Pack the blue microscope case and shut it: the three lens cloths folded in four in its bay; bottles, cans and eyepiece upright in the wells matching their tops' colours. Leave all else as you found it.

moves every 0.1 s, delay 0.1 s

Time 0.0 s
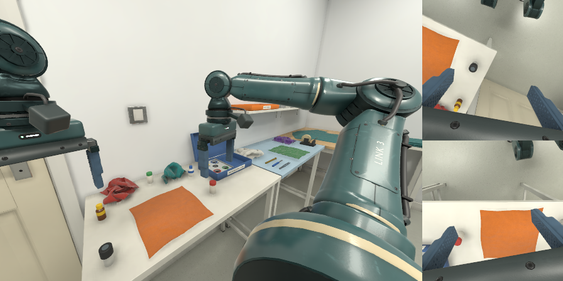C516 R506545339500600500437500422110e575502314 L435539295500600500439500421110e420497223 E448516

hold
R500498500 L500498500
R500492500e500492500 L500492500e500492500
R500484500e500483500 L500484500e500483500
R500477500e500478500 L500477500e500478500
R500473500e499476499 L500473500e502478501
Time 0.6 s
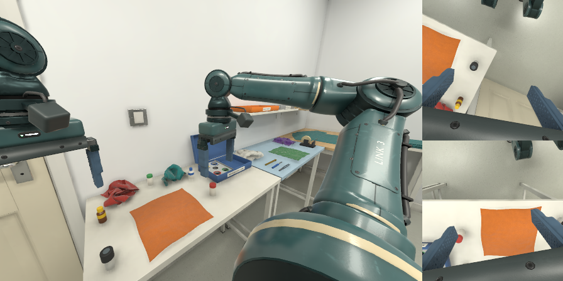C516 R506544339500600500438500422110e575503313 L435538295500600500439500421110e420498223 E448516

R500475500e499477499 L500475500e501478500
R500478500e500479500 L500478500e500479500
R500481500e500480501 L500481500e500479500
R500480500e500480500 L500480500e500479500
R500480500e500480500 L500479500e500479500
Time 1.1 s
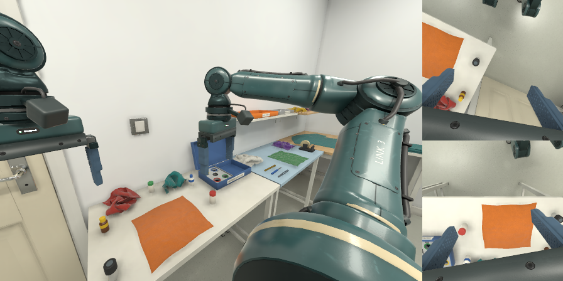C516 R506543339500600500438500422110e575501313 L435538295500600500439500421110e420497223 E448516

R500481500e500480500 L500480500e499480500
R500485500e501481501 L500485500e498481500
Re501489501 L500493500e498487499
R500498500
hold
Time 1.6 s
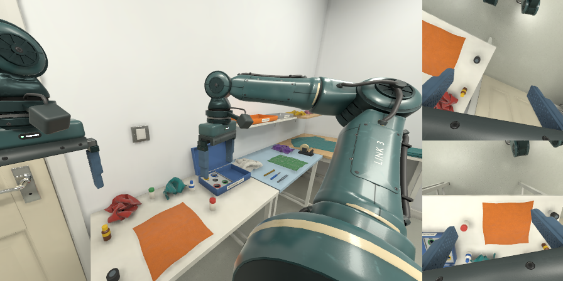C516 R506545339500600500438500422110e575502314 L435540295500600500439500421110e420497223 E448516

hold
hold
hold
R500500500 B501498499
B502494497
B503489494
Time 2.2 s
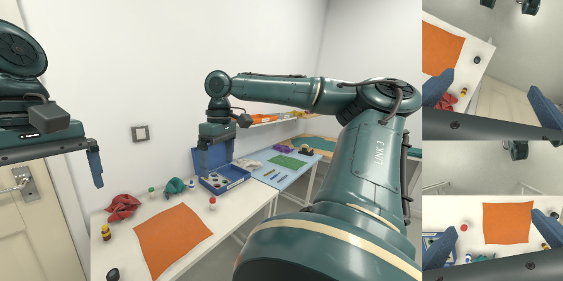C516 R506545339500600500438500422110e575502314 L435539295500600500439500421110e420497223 E448516

B505484491
B507479488
B508475486
B508471485
B509468483
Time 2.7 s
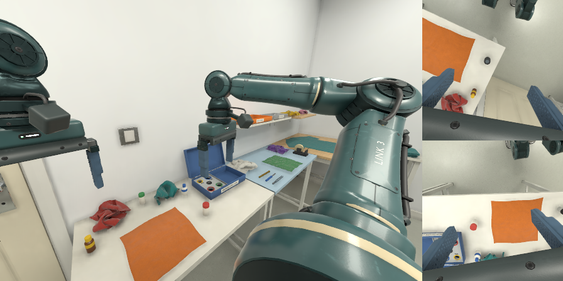C516 R506545339500600500438500422110e577502315 L435539295500600500439500421110e421497225 E448516

B510466481
B511464480
B511463480
B511462479
B511463479
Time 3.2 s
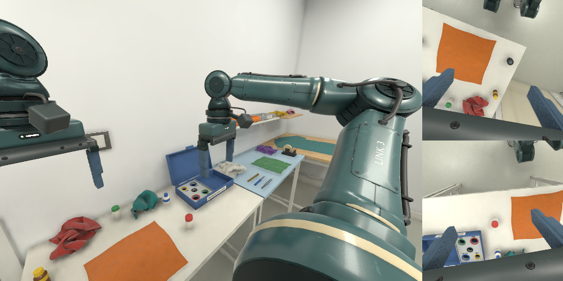C516 R506545339500600500438500422110e575502313 L435539295500600500439500421110e420497223 E448516

B511464480
B511466481
B510468482
B509471484
B507474486
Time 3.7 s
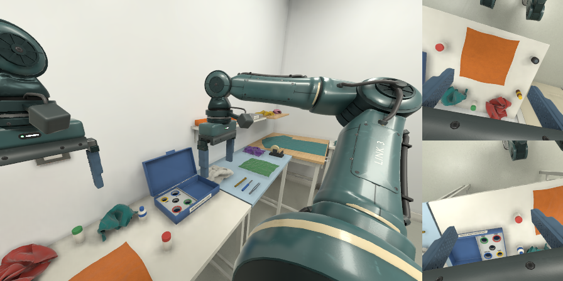C516 R506545339500600500438500422110e576502314 L435539295500600500439500421110e420497225 E448516

B506478488
B505483491
B504488494
B503493496
hold
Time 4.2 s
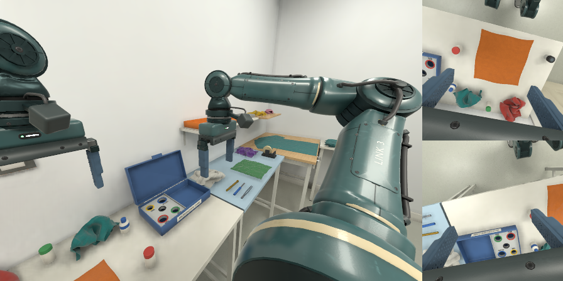C516 R506545339500600500438500422110e575502313 L435539295500600500439500421110e420497223 E448516

hold
hold
hold
hold
E504502
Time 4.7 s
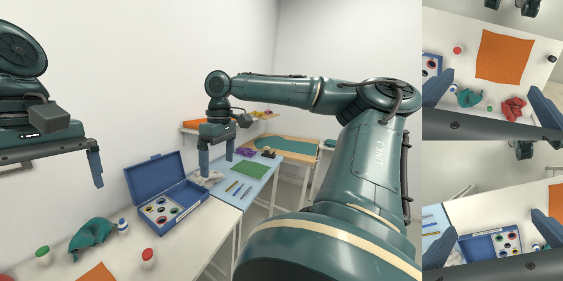C516 R506545339500600500437500422110e575502313 L435539295500600500439500421110e420497223 E448516

E522513
E552532
E586553
E615570
E631580
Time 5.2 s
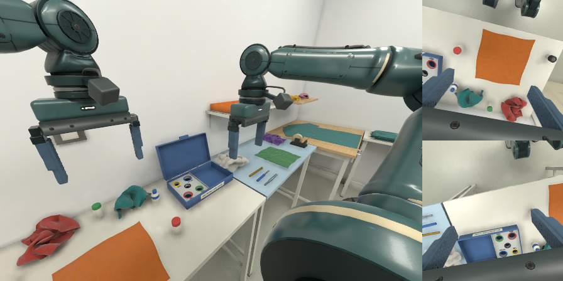C526 R540540332500600500417500444110e599497288 L459534312500600500418500443110e424492247 E465527

E632581
E618572
E590555
E554533
hold
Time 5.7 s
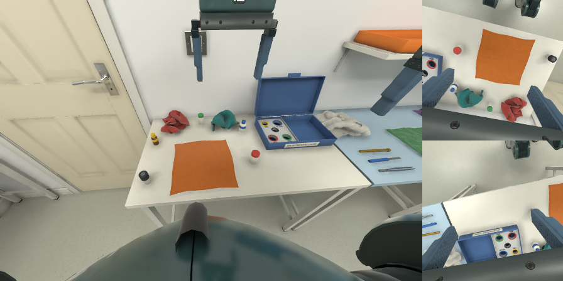C546 R593531297500600500400500498110e618488227 L514525323500600500400500496110e449483288 E498547

hold
hold
hold
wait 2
L497504502500503500497
L493509505500507500492
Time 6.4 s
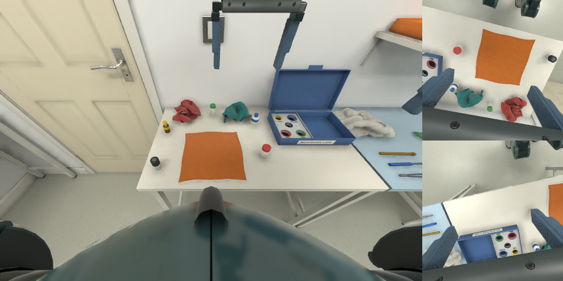C548 R595531294500600500400500501110e618487224 L517525323500600500400500501107e450483291 E500548

L489514508500511500500
L486518510500514500494
L485520511500515500500
L485520511500516500494
L485520511500516500500
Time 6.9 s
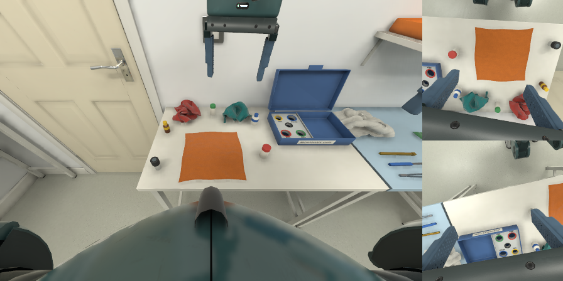C548 R595531294500600500400500501110e618487224 L510534328500600500403500523091e443488295 E500548

L485520511500515500495e487509506
L486520511500515500500
L485519511500515500494
L485520511500516500500
L485520511500516500495
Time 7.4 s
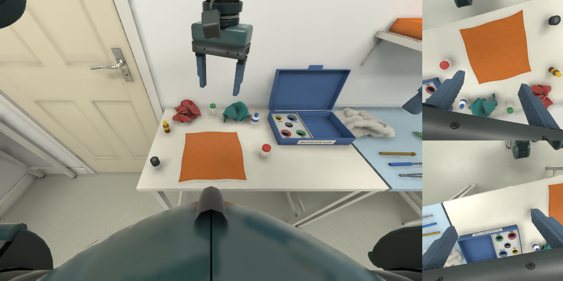C548 R595531294500600500400500501110e618487224 L502544334500600500413501550079e435495299 E500548

L485519511500515500500
L486520511500515500494
L486520511501515500500
L485520511501515500494e490510504
L484519511500515500500e490510503
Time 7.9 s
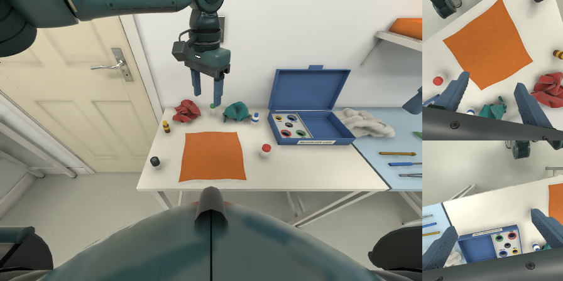C548 R595531294500600500400500501110e618487224 L494555340500600500431500573063e429502302 E500548

L485520512500516500495e490512503
L486520511500516500500
L485520511500515500494
L485520511500515500500
L485520511500515500495
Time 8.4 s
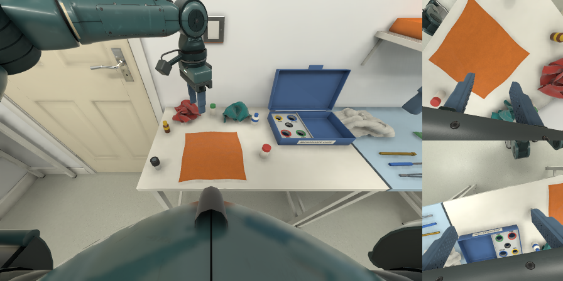C548 R595531294500600500400500501110e618487224 L485567346500600499458501591051e424509304 E500548

L485519511501515500500
L485520511501516500494
L485520511500516501500
L486519512500515501496
L487518510500513500500e496508501
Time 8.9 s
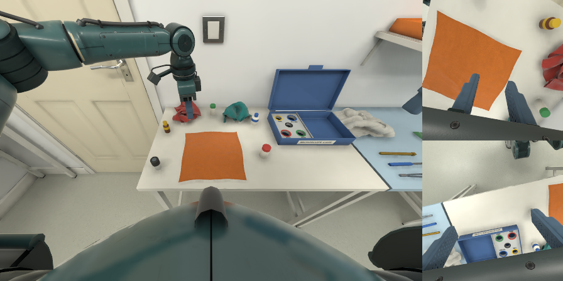C548 R595531294500600500400500501110e618487224 L478577352500600500483500598036e420516305 E500548

L489515508500512500500
L491511507500509500500
L494508505500506500500
L497504502501503500500
L499501501501501500497
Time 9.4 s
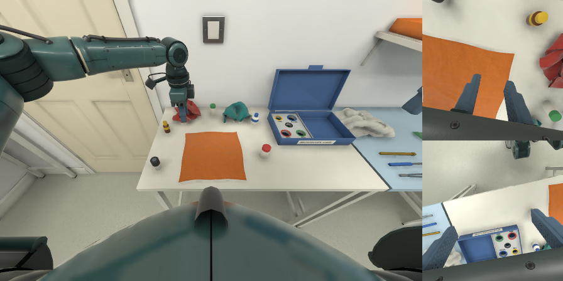C548 R595531294500600500400500501110e618487224 L473584356500600500500500600036e419519305 E500548

L500500500500500500497
L500500500500500500497
hold
hold
hold
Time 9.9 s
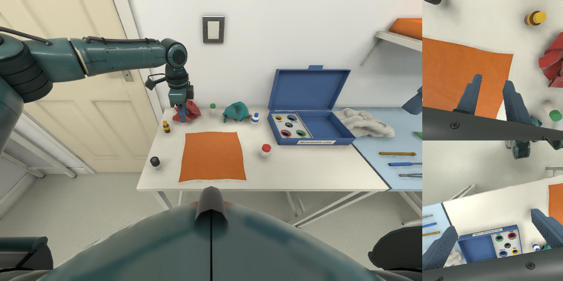C548 R595531294500600500400500501110e618487224 L473584356500600500500500600033e418519305 E500548

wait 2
R500500501500500501500
R501501502501500502500
R502502503502500504500
R503502504503500505500
R503503506504500506500
R503504507505500508500e513520500
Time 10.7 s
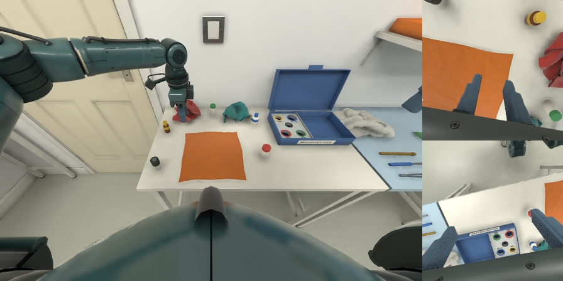C548 R596531295494600504400494501110e621492223 L473584356500600500500500600033e418519305 E500548

R502505509505500510500e515525501
R502506510506500511500e515528503
R501507512506500511500e515530504
R500507515506499512500e514531506
R498508517507498514500e513535509
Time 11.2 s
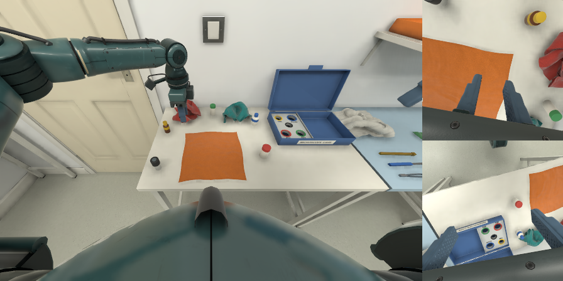C548 R597535301475596514403475499110e629507225 L473584356500600500500500600033e418519305 E500548

R496509519508497515500e512538512
R493509521508497515500e511542515
R489508524507496515500e508541522
R484508526507495515500e506541526
R479507528507495516500e502543529
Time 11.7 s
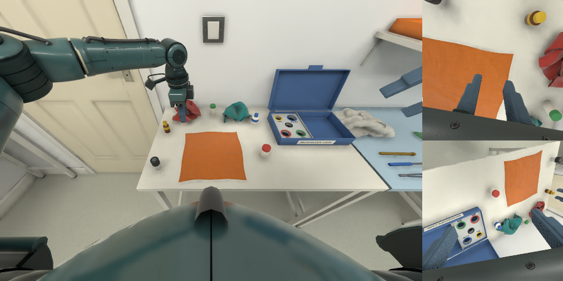C548 R593539313449583523414450488110e634529235 L473584356500600500500500600033e418519305 E500548

R473505530508494516500e498540533
R468503531507492516500e493537537
R462500531507491515500e488536542
R456498530507490513500e483531546
R450500529507488511500e479525547
